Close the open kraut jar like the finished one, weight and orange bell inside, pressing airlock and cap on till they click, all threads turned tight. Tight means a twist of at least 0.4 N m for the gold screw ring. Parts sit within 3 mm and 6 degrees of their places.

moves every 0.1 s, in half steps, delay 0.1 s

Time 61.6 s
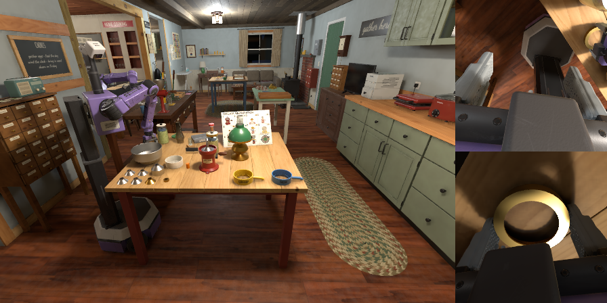C526 R341686648500600500563500578089e369557621 L307600705499600499562500421094e228554731

L531552504478470524500
L537560503474468525500
R500496500 L539562503472466525500
R500472502500494500500 L541562501470466526500
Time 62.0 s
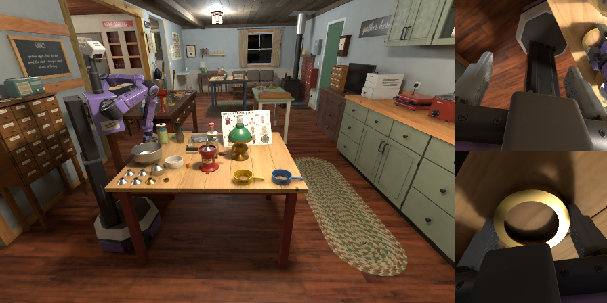C526 R341686648500600500563500578089e369557621 L312608705488598487573500431094e236553733

R501444504500486500500e516466467 L541560501470466524500
R503408514500472500500e524448445 L543560500469466522500
R506380521500462500500e531442427 L545558500467466520500
R508364533500454500500e530442419 L547558500467466518500
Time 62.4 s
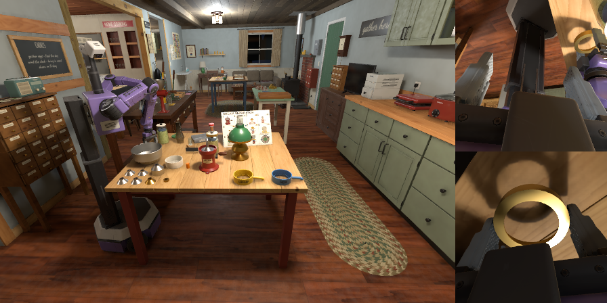C526 R341677649500600500556500583089e371553617 L318617706479592468584500445094e246555735

R511356541500450500500e528450418 L547556502465466519500
R513356548500448500500e523460427 L549556503464464517500
R518358556500446500500 L551554503464464515500
R524364567500446500500 L553554500464464513500
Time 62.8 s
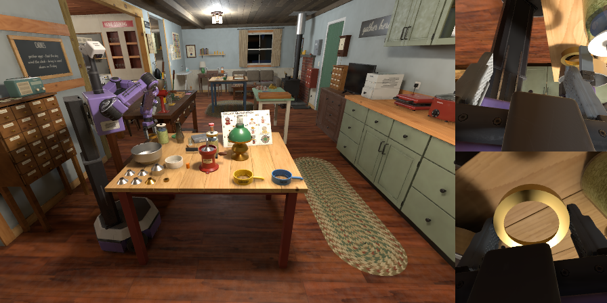C526 R343656656500600500533500594089e375545605 L325626706478582448592500462094e255561737

R531372578500448502500 L553556500463466511500
R537388593498448502500 L550556497463466509500
R545408604498448500500e504524522 L548558497463466507500
R550442615500450500500 L548558493462464505500
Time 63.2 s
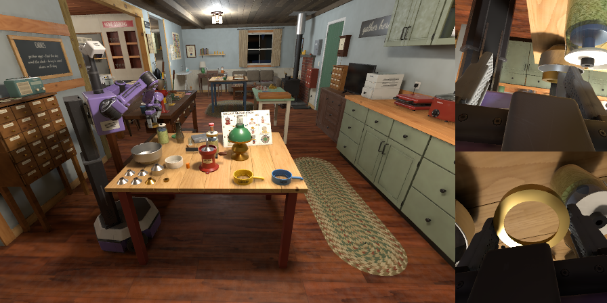C526 R347637667500600500506500600089e377542599 L333634706484569429598500479094e262569738

R550478615500452500500 L545560492460464503500
R542516596502458500500 L545562490460464501500
R531540572502466500500 L545560490459464499500
R518540541502476500500 L544560486461464499500
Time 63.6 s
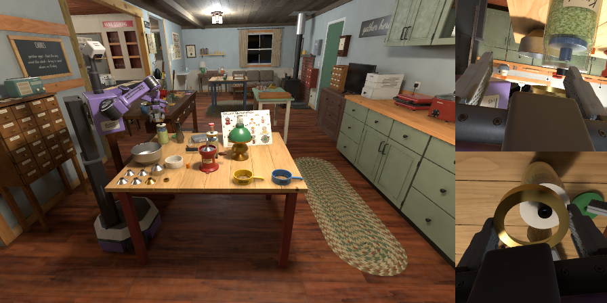C526 R354633684500600499481501598089e377549607 L340643705498552415600500497094e265580739

L546558483461464497500
L545556478462466495500
L544554472462466493500
L539544467466468492500e496578487
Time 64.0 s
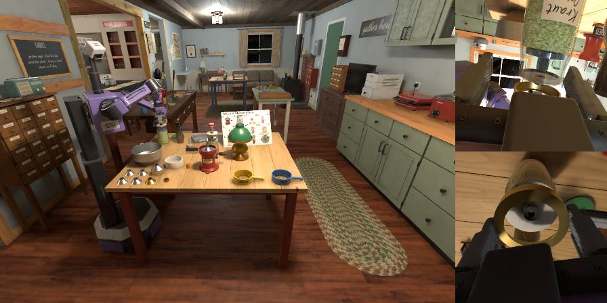C526 R356637687500600500474500596089e376554611 L347652702514534407599500515094e268591737

L532532466470472493500e485572486
L522518474479480494500e486554490
L511508484e489530494
Le493514497
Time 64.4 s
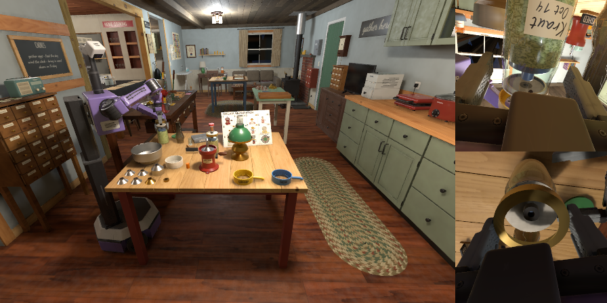C526 R356637688500600500474500596089e377554611 L352657698527520406596500528094e267602735

hold
hold
hold
R504514501499500504500
R506526501498500511500
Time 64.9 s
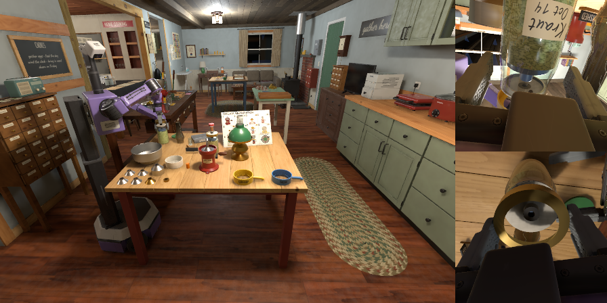C526 R356637687500600500474500596089e377554611 L352657697529517406595500530094e266604735

R509532502497500515500
R508528501497500515500
R504520501
R500512500
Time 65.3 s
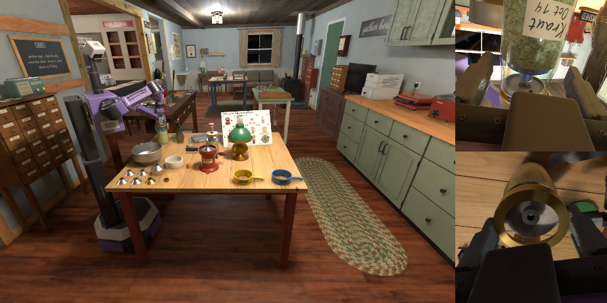C526 R357641688494600498474500596089e378558612 L352657697529517406595500530094e266604735

R496506499
R491504498
R491502496
R491502498
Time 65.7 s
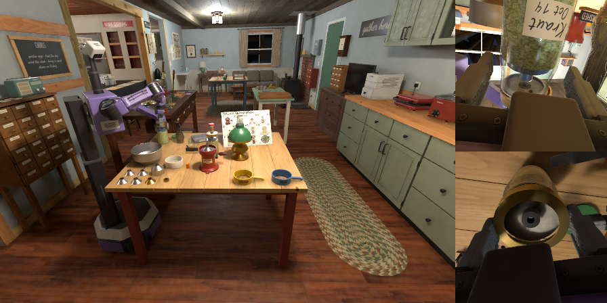C526 R356643688492600498474500596089e379560612 L352657697529517406595500530094e266604735

R494502499e502506500
R496506499500500498500
R498508500501500494500
R500508500502500491500
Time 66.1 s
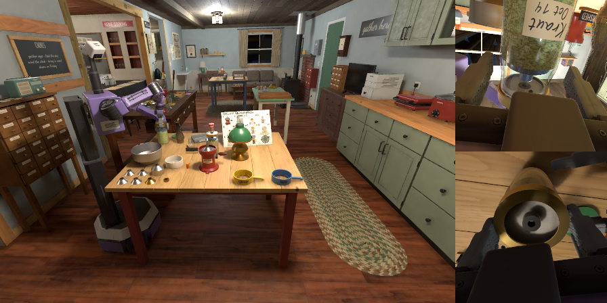C526 R355643687492600498474500596089e379560612 L352657697529517406595500530094e266604735

R500510500504500489500
R502510500504500487500
R502510500
hold
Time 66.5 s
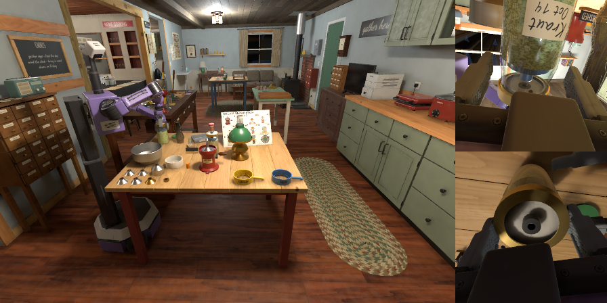C526 R355645687497600499474500596089e378559613 L352657697529517406595500530094e266604735

hold
hold
hold
R500500502500524500500 L501500494
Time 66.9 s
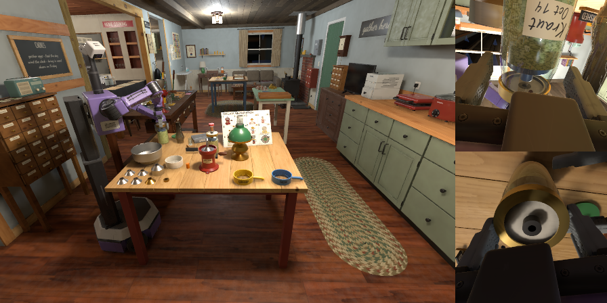C526 R355646687500600500474500596089e377559613 L352657697529517406595500530094e266604735

R500502502500548500500 L503502485
R500504500500588500500e481474508 L507504470e495514497
R500504500500616500500 L509506462e497518494
R500506500500638500500 L512508455
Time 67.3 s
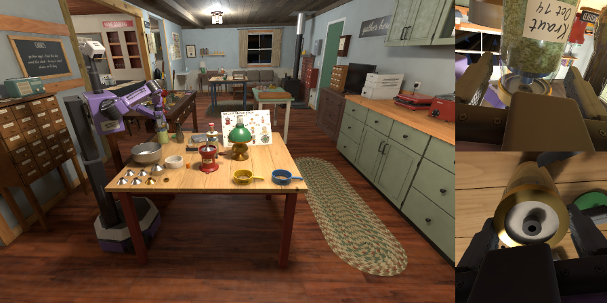C526 R355646687500600500500500600089e376557614 L353658695529518406595500530094e266604735

R500506500500648500500 L512508455
R500508500500652500500e453456519 L513506459
R500508500500652500500e451460519 L510506468
R500508500500652500500e449462520 L508504478
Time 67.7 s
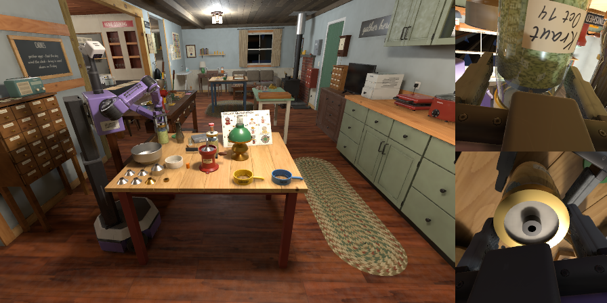C526 R355646687499600500569500573089e370550616 L355659688529518406596500530094e266607734

R500508500500652500500e443464523 L504502489500500500490
R500508500498654500500e439466523
R500508500498654500500e437470524
R500508500498654500500e447478522
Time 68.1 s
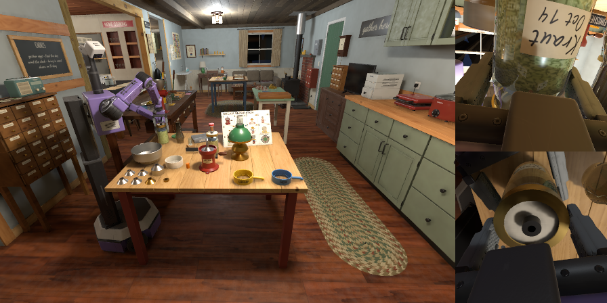C526 R355646687500600501600500501089e362544618 L355659686529518406595500530092e267607734

R502508500498654500500e464488515
R502508500500652500500e481496510 L500500500500500500490
R502508500500652500500e493502505
R502508500500652500500e499504504
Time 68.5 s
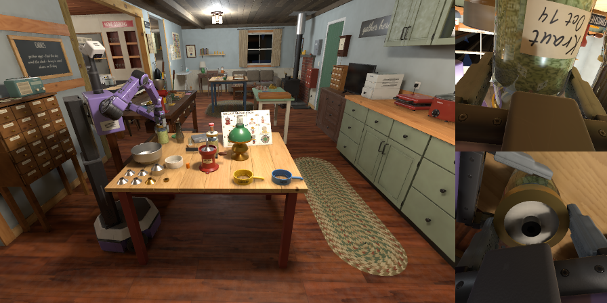C526 R355646687500600501570500429089e355541621 L355659686529518406595500530092e267607734

R502508500498654500500e501506504
R502508500498654500500e501506504
R502508500498654500500e503506504
R500508500498652500500e491502508
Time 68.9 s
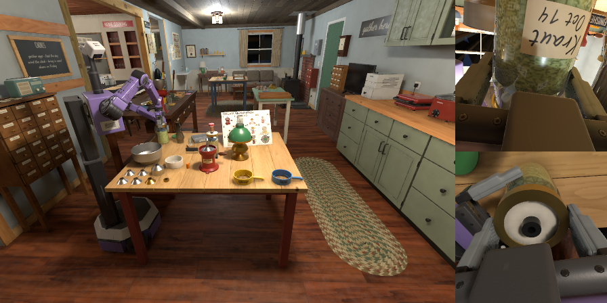C526 R355646687500600501498501400089e355541621 L355659686529518406595500530092e267607734

R500508500498652500500e480498512
R500508500498652500500e478498512
R500508500498646500500e483500509
R500508500498610500500e491502506
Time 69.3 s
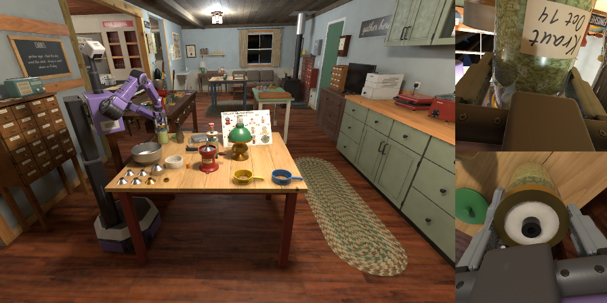C526 R356647687500600501427501432089e353540621 L355659686529518406595500530092e267607734

hold
hold
hold
hold
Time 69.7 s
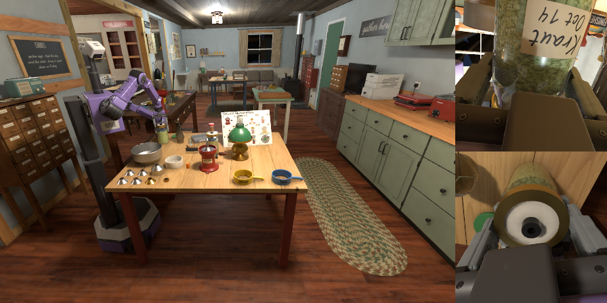C526 R356647687500600500407501463089e351540622 L355659686529518406595500530092e267607734

hold
R500504500498500500510
R500500500498496500500
R500500500498478500500
R500500500500452502500
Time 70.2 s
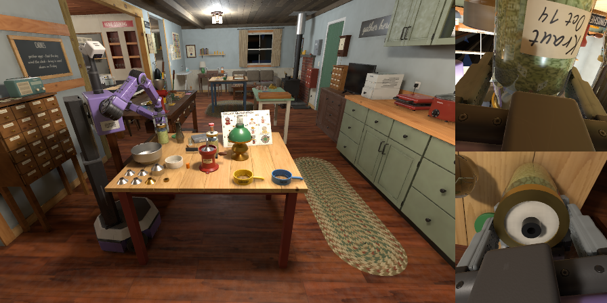C526 R356647687501600500407501464089e351540622 L355659686529518406595500530092e267607734

R500500500500416502500
R500500500500384502500e552520484
R500500500500364500500
R500500500500354500500e563534480
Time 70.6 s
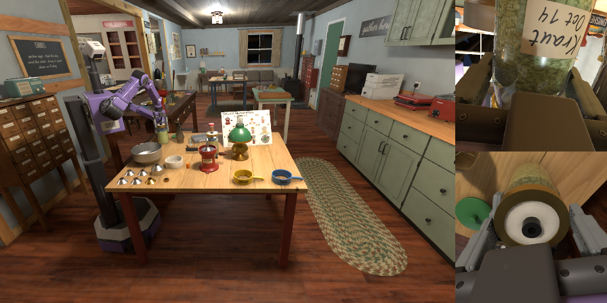C526 R355647687500600500430500428094e355541621 L355659686529517406595500530092e267607734

R500500500500352500500
R500500500500350500500
R502500500500350500500e558542481
R500500502500350500500
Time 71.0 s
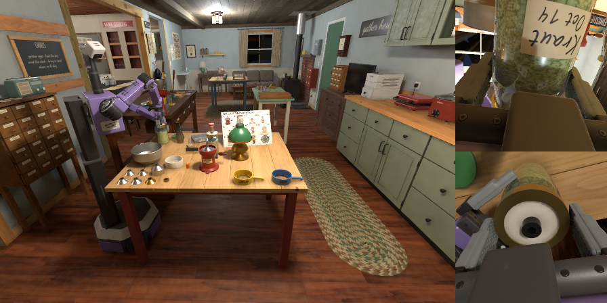C526 R355647688500600500501500400094e364546618 L355659686529518406595500530092e267607734

R502498502500350500500e553548480
R502500502500358500500
R502500500500394500500
R500500500500436500489
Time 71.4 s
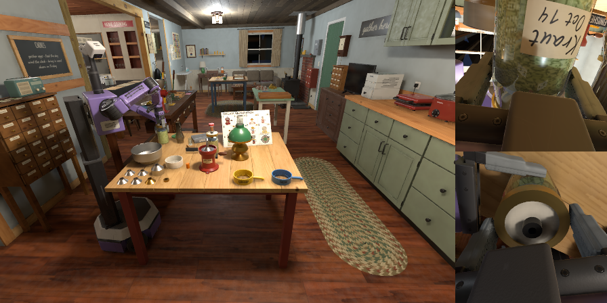C526 R356647688500600500571500429094e372553615 L355659686529518406595500530092e267607734

hold
hold
hold
R500500498500500500492
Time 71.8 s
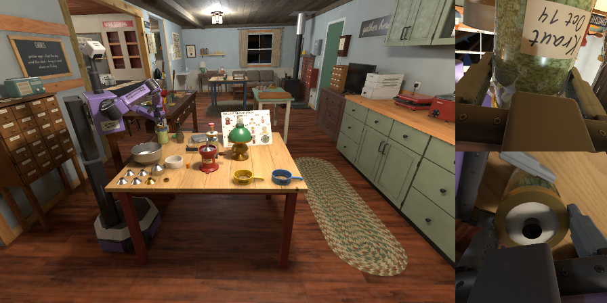C526 R356647688500600500583499444089e374555615 L355659686529517406595500530092e267607734

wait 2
R500500498500524500500
R500502498500550500500e491488504
R500504498500588500500
R498504498500620500500e470468512
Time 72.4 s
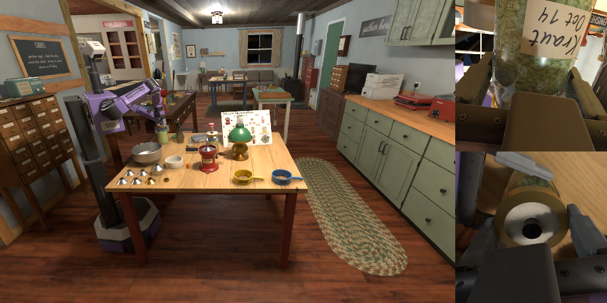C526 R356647688500600500575499434088e373554615 L355659686529517406596500530092e267607734

R498506498500642500500
R498506498500644500500
R498506500500610500500
R498506500500568500500
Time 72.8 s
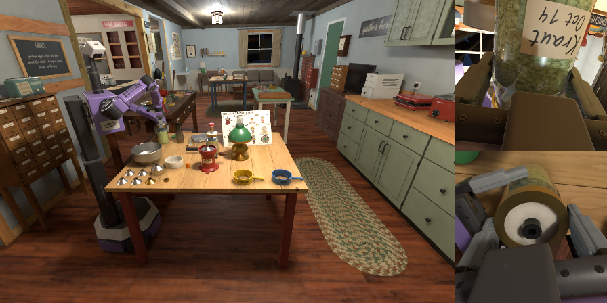C526 R356647688500600500515500401089e368549617 L355659686529517406596500530092e267607733

hold
hold
hold
hold
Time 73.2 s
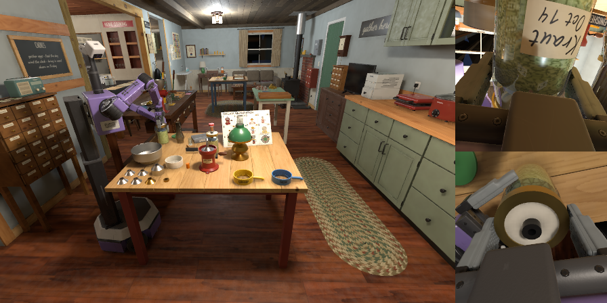C526 R356647687500600500495500400088e365546618 L355659686529517406596500530092e267607733

R498502500500500500510
R498500500500498500500e506504497
R500500500500484500500e511508494
R502496500502466500500
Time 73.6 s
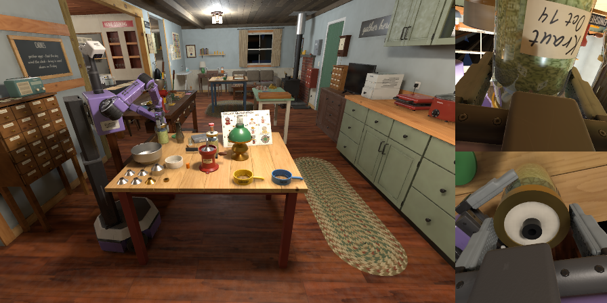C526 R355647688500600500495500400094e364547618 L355659686529517406596500530092e267607734

R504498497502440500500
R502498500500424500500
R500500500500436500500e525520491
R500500500500460500489
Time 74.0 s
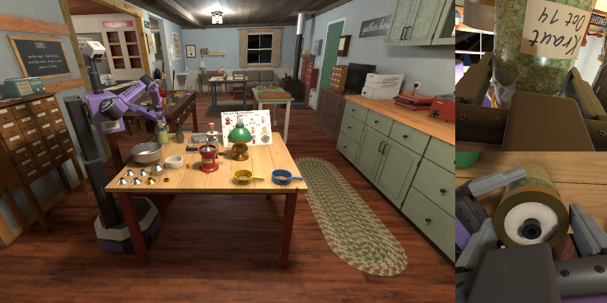C526 R356647687500600500524500403094e367548617 L355659686529517406595500530092e267607734

hold
hold
hold
R500500498500500500492
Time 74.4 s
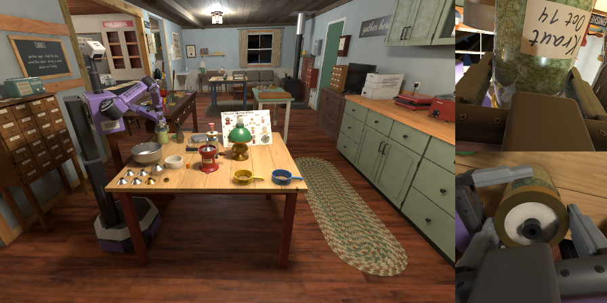C526 R356647688500600500536500407089e369550616 L355659686529517406595500530092e267607734

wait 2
R500500498500520500500
R500500498500542500500
R500502498500574500500
R500502498500600500500e466474512
R500502498500612500500
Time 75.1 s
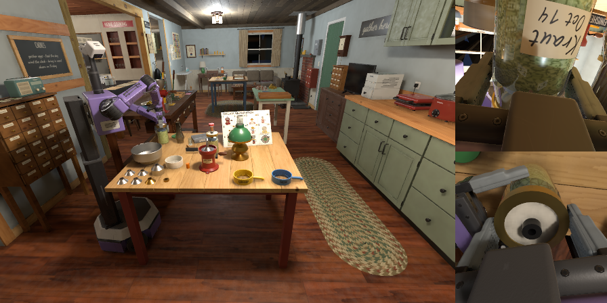C526 R356647688500600500520500402089e368548617 L355659686529517406596500530092e267607734

R500502500500612500500
R500502500500598500500
R500502500500584500500e468484512
R500502500500566500500
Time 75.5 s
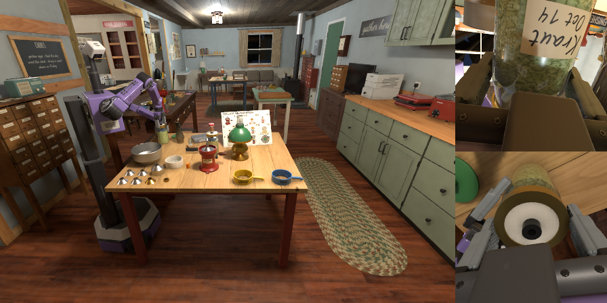C526 R356647687500600500470500405089e361544619 L355659686529517406596500530092e267607734

R500502500500552500500
R500500502500540500500
hold
hold
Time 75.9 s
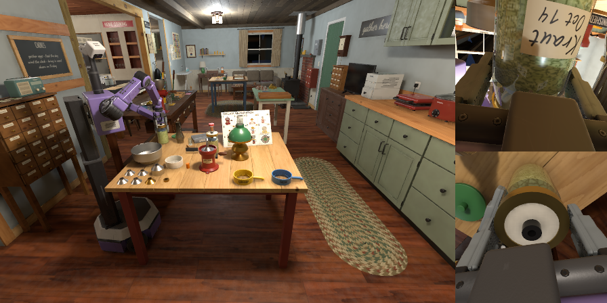C526 R356647687500600500439500421089e358543620 L355659686527517405596500528092e268607733

hold
hold
R502500502500506500510 L502500498500494500510
hold
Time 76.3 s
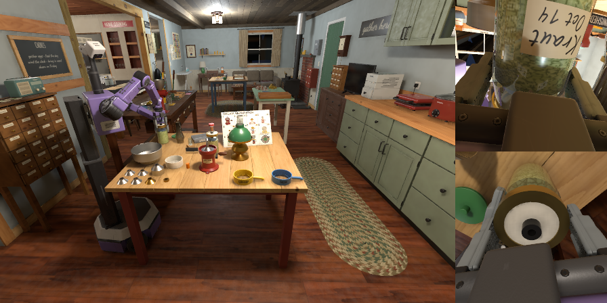C526 R355647687500600500436500423089e358542620 L355659686527517405596500527092e268607733

R502500500
hold
R500494498 L499500506
R500474500 L493496526
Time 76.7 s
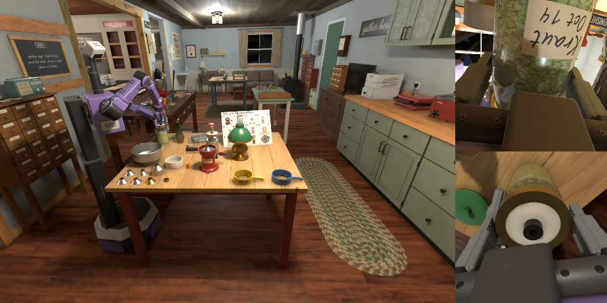C526 R356647688500600500434500425094e358543620 L355659686529517406596500530094e267607734

R502448498 L487492549502500500500
R511424494500498500500e504466467 L478488571507500503500
R528414487500496500500e514464457 L474486580513500504500
R558420473500492500500e531468446 L470482583524500508500
